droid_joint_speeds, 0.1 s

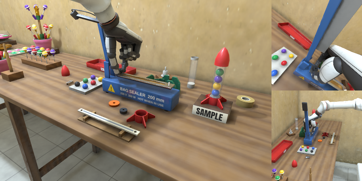R joints 25 9 93 5 51 -45, 653 -196 104, 0 0 -100, 100 -5 0, 10, tips 22 43 176, 22 85 178, 9 63 93, -14 58 82, -31 58 74. Torso joints 262. Base. Camera 59 -600 344, 79 45 -42, 49 -87 0

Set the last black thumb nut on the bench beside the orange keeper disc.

[0.01, 0.02, -0.07, -0.03, 0.06, -0.01, 1.00, 0.000, 0.000, 0.000, 0.000, 0.000, 0.000, 0.000, 0.000, 0.000, 0.000, 0.000, 0.000, 0.000, 0.000, 0.000, 0.000, 0.000, 0.000, 0.00]
